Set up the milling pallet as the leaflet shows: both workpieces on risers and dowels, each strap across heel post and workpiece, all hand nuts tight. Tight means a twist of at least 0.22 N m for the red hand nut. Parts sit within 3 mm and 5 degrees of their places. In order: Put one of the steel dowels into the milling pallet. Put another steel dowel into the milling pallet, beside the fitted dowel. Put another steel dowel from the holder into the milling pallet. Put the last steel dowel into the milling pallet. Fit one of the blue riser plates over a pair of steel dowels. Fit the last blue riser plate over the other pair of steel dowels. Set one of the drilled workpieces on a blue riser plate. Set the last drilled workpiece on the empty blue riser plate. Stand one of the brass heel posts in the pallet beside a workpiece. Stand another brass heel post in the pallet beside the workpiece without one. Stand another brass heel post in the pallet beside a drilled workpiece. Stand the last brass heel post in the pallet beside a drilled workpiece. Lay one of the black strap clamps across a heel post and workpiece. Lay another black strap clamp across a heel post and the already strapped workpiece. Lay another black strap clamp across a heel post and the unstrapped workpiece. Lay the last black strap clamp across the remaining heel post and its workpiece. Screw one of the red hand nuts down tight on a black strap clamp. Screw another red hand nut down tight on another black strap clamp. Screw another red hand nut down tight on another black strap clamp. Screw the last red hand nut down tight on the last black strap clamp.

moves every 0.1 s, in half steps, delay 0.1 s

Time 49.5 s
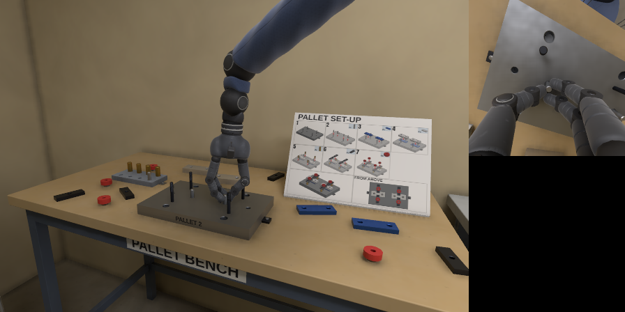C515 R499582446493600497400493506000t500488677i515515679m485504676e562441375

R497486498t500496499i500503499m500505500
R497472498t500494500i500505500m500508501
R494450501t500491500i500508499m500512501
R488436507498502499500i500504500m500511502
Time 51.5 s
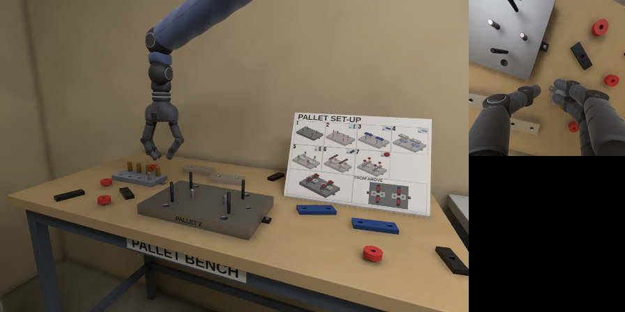C515 R439565496499600498401499514022t500477676i515522678m485521678e517434438

R442530543503502499500
R461536527504502498500
R482530512
R492520502
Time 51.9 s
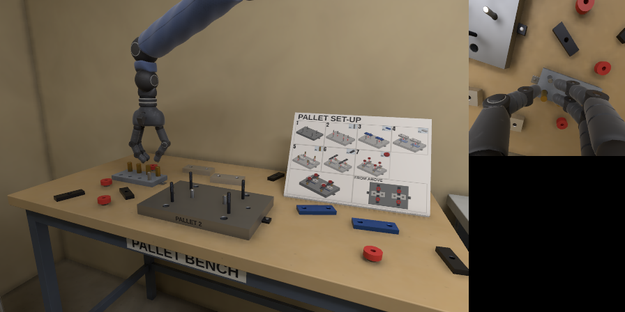C515 R430571504500600499401500515022t500477676i515522678m485521678e507439445

R498508499
hold
R498498499500502500500
hold
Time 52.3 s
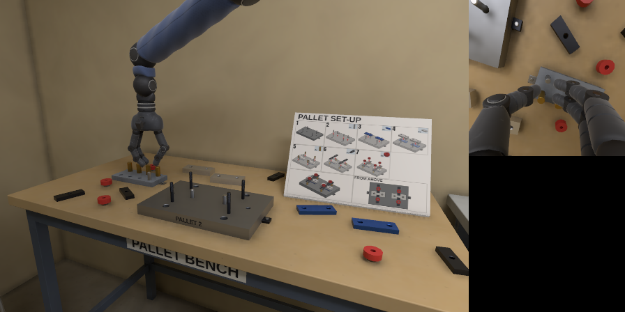C515 R430574504500600500401500515022t500477676i515522678m485521678e507440445

R497498498500500500500
R497500498
R498514496
R498528496
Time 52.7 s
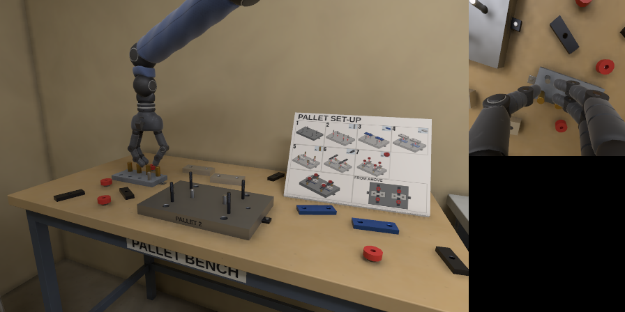C515 R430574504500600500401500516022t500477676i515522678m485521678e506441445

R497540498
R498540499t500504500i500496500m500497500e488524507
R498528499i500495500m500496500
R497512498t500504500i500495500
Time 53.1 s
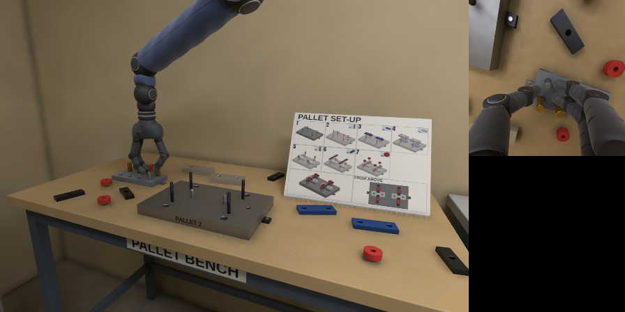C515 R430583504500600499401500516019t500479676i515520678m485520678e505445446

R497502498t500504500i500495500m500496500
Rt500504500i500495500m500496500
Rt500504500i500495500m500496500
Rt500504500i500494499m500496500
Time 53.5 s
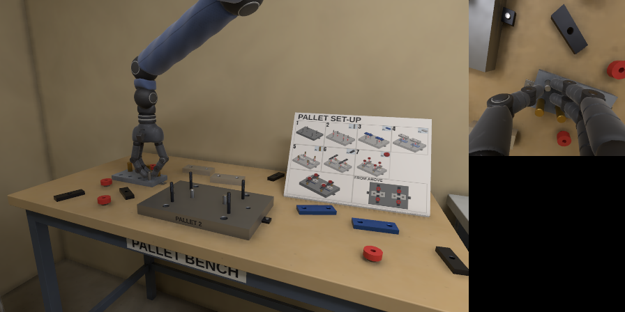C515 R430584504500600499401500516008t500484676i515514678m485515678e505446446

Rt500502500i500499499m500496500
Rt500499500m500496500
Rm500496501
Rm500496500
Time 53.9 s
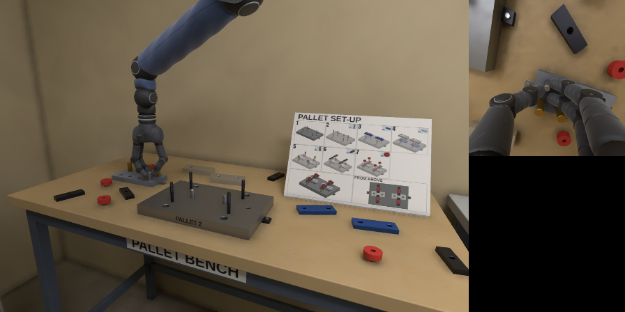C515 R430584504500600500401500516005t500485677i515514678m485511678e505446446

R497498498t500502500m500500499
Rt500505498i500497499m500499498
Rt500508497i500494498m500497498
R498496499t500508497i500493498m500496499
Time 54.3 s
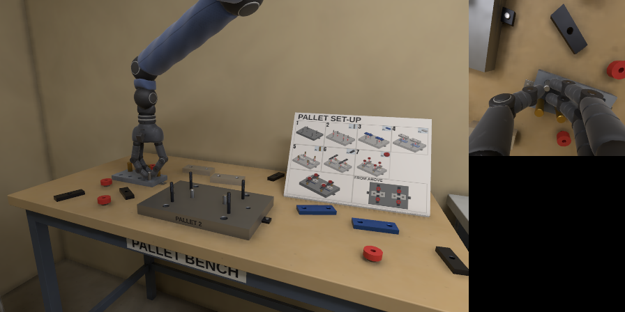C515 R430584504500600500401500516003t500486676i515514678m485509677e505446446

R498484499
R499470497i500492497m500498499
R504448493i500491497m500498499
R514434486
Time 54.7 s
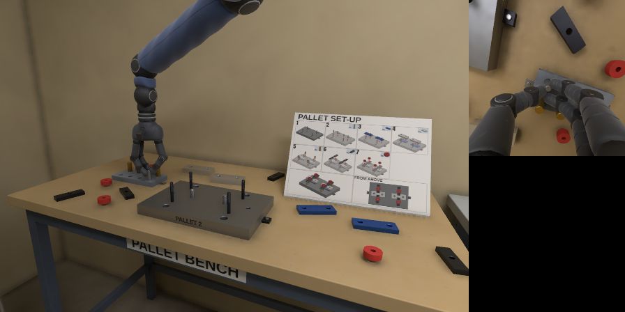C515 R430580504500600500401500516000t500488676i515514678m485505676e507443445

R532426473
R549432458499502502500
R566442448e574462443
R575456442e571468439
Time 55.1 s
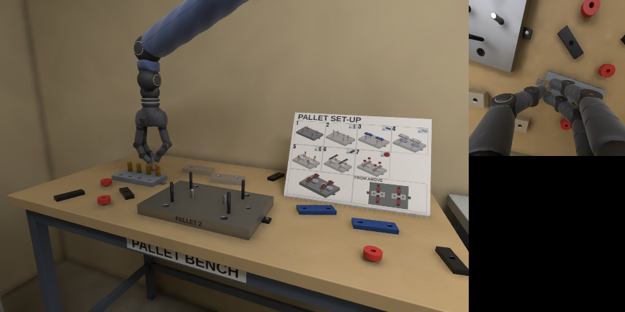C515 R440565496499600500401499517000t500488676i515513678m485504675e519435436

R576468440497502501500e572478435
R577476438
R579484439499500502500
R580486438498500503500
